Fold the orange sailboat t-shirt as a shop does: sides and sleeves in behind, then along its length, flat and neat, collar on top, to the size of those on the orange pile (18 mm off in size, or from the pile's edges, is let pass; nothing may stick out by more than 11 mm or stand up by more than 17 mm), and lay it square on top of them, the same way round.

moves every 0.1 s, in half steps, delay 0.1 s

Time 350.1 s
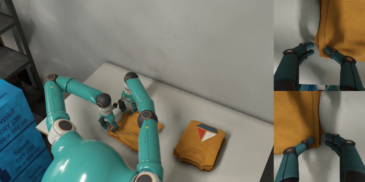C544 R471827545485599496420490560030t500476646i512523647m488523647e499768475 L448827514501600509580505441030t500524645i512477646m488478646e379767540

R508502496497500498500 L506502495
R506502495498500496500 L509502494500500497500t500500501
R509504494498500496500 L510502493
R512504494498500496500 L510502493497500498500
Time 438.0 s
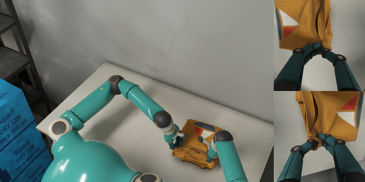C544 R570805454496594535547471583000t500491646i512504647m488507648e568749359 L533804468532594515453529417000t500504645i512495647m488491647e464750515

R500490493503502500500 L501494498
R500490493503500500500 L502494501501500498500
R499492494
R501494496501500498500 L500496500501500498500
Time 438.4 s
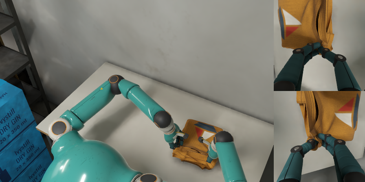C544 R570803453496593536547470583000t500491646i512504647m488507648e567748357 L534803468533593515453530417000t500504645i512495647m488491647e464749514

hold
hold
hold
hold
R500498500505500496500 L500500500503502500500
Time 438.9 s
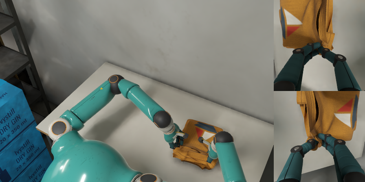C544 R570803452497593536547469583000t500491646i512504647m488507648e567748357 L534803468533593516453531417000t500504645i512495647m488491647e464749514

R500498500509500494500 L501500498506502499500
R500498500515500493500 L500498497507500497500
R502498501519500491500 L498498499508500496500
R502496501518500488500 L500498500508500496500
